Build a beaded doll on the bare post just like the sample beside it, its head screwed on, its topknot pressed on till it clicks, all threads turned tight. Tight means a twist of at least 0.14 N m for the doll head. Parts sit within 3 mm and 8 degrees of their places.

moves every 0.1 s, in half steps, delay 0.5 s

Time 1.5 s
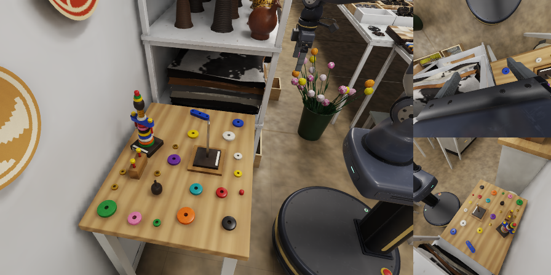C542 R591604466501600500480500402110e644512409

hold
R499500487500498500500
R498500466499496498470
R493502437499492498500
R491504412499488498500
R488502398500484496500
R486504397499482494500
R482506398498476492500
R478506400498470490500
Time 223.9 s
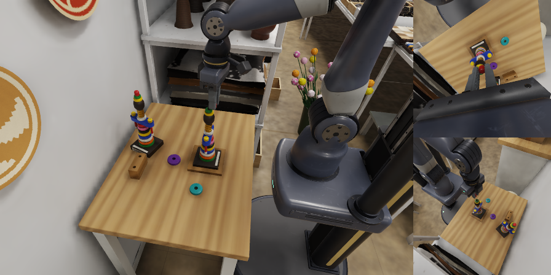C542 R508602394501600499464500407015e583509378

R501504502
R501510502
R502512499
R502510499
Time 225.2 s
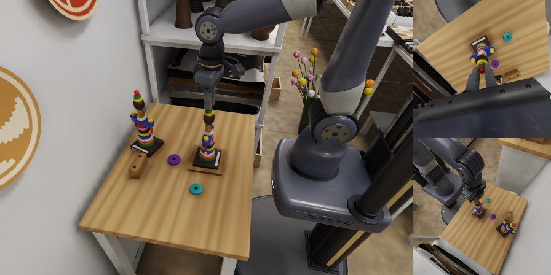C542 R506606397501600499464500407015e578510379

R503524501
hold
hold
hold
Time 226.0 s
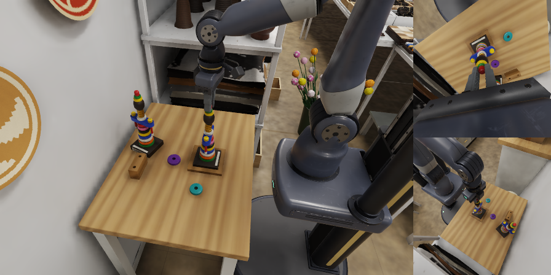C542 R506608397500600500464500407015e578510379

hold
R501496502
R501482502
R503466501
R508450498499500498500
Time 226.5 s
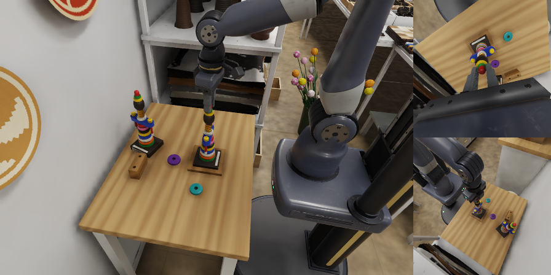C542 R506608397500600500464500407028e578510379

R516442497
R540444491
R564452486
R576460483
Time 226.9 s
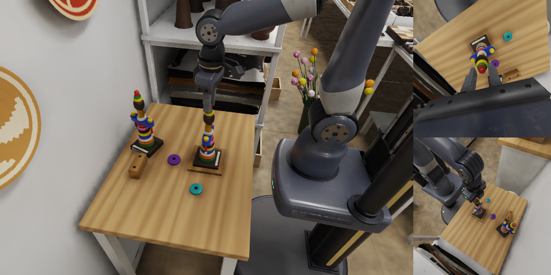C542 R505605397500600500464500407028e580510379

R574470484
R558478487
R540484491
R520492495
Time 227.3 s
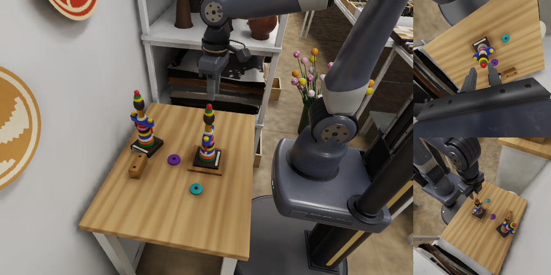C542 R512593395501600500464500407028e592509376

hold
hold
R501500502
hold
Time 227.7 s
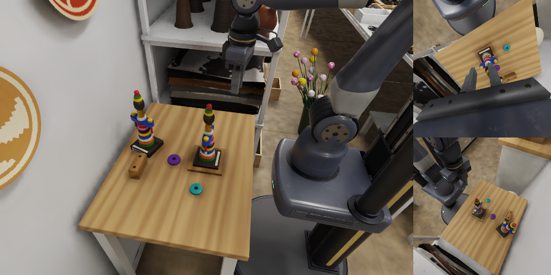C542 R526587392501600500464500407028e607511372

hold
hold
hold
hold
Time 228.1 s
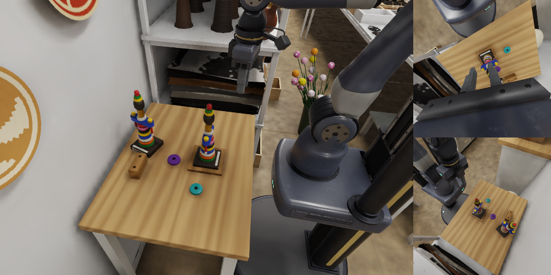C542 R527587392501600500464500407028e607511372

hold
hold
hold
hold
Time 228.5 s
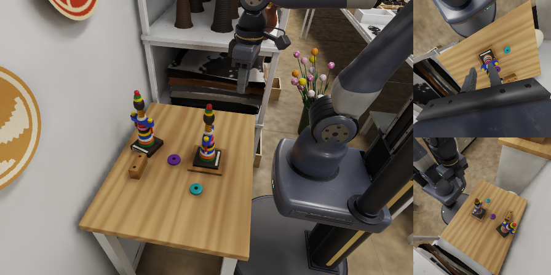C542 R528587392501600500464500407028e607511372

hold
hold
hold
hold
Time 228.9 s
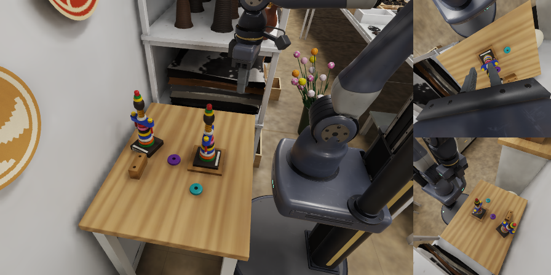C542 R527587392501600500464500407028e607511372

done
